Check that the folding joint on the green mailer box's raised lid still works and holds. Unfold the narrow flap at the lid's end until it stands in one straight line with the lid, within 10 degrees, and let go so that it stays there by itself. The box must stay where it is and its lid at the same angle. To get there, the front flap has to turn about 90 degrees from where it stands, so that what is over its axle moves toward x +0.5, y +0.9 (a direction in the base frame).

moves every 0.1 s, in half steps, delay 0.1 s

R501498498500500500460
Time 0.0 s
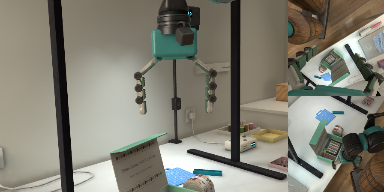C508 R515529403500600500400500508116

R503502509501500506460
R507506526501502513460
R512512544503504521500
R511518558505506528460
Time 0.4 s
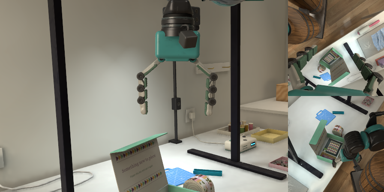C508 R515531408492600501401492509106

R514522569505506532460
R512524575504506537460
R513526578506508538461
R513526578506508538500
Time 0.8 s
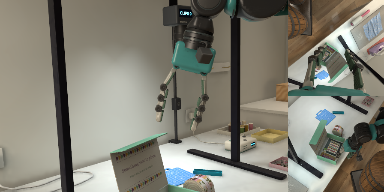C508 R518537424467594505407467514049

R510526579506508538500
R508526578506508538500
R506528577507508536500
R505528578509508537500
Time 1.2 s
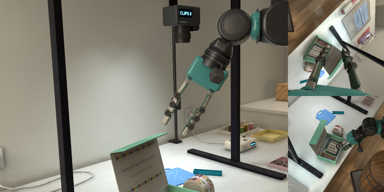C508 R519543441443582510420442517040

R504530577508508539500
R501530578506508538500
R498532578507508536500
R495532576507508536500
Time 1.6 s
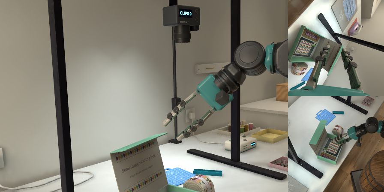C508 R519550458423562517440422518040

R490534573504508537500
R484538571504508537500
R478538565507508533500
R473536552506506531500
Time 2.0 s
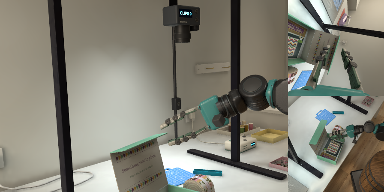C508 R516558473411538523465408517040

R472530534503504524500
R475522519503504517500
R486512507502504508500
R494502501501502503500
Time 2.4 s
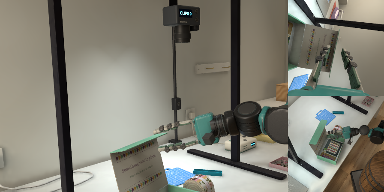C508 R511564478407525527479404516040

hold
hold
hold
hold
hold
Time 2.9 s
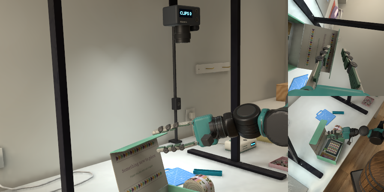C508 R511564478407525527479404516040

R501494498
hold
hold
R496500499
R479504503
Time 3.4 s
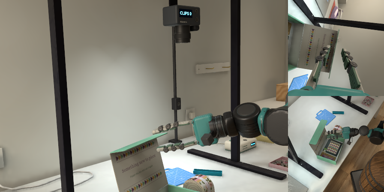C508 R511563478407525527479404516040

R458510508499498502500
R443514513
R437514515
R445512514
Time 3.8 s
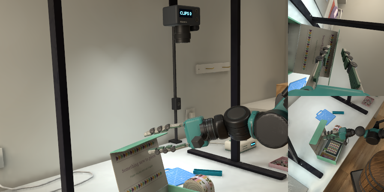C508 R501566481406524526479403516040

R457508510500500500467
R472504505
R483502503
hold
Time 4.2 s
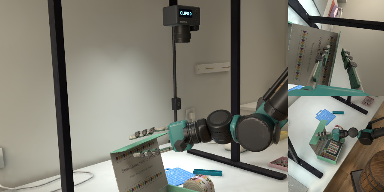C508 R492568483407524526479404516040

R500498500
hold
hold
hold
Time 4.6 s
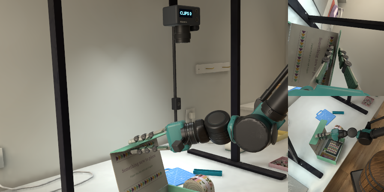C508 R492568483407524526479404516004

hold
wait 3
R504498498
hold
hold
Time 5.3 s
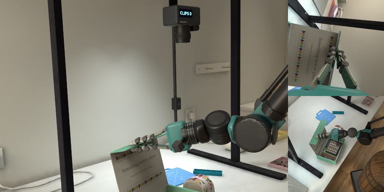C508 R492568483406524526479403516004

hold
R500494500494500491500
R499488502486500481500
R498484503482500473500
R496484502478500471500
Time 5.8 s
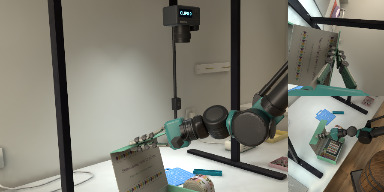C508 R491567483409535524470407522003

R495484504477500470500
R495484504478500468500
R494484506478500468500
R492486504477500470500
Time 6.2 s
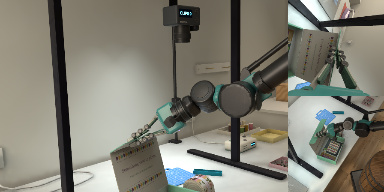C508 R490564484420558516450422537002

R491486506477500470500
R491488506478500468500
R491490506478500468500
R491490506477500470500
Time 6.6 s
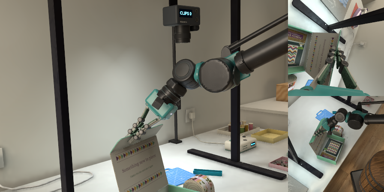C508 R488562486437577504433443549002

R488492507477500470500
R487492508477500470500
R488494507477500470500
R488494507477500470500
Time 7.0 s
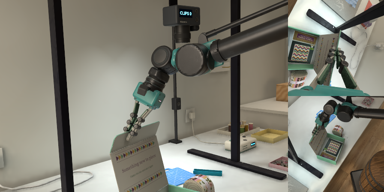C508 R485560488456589489423469556002

R487496508478498468500
R487498508478498468500
R487500508477500470500
R488500507477500470500
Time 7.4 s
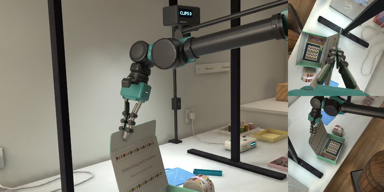C508 R483560490479594473419498559002

R491500506480500472500
R492502504484500477500
R495502504488500485500
R497500501492500490540
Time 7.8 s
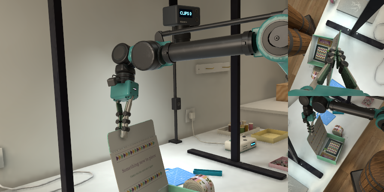C508 R480560492496592460421522558002

R500500500496500495540
R498500499498500499540
R501498498500500500540
R501496498500500500532
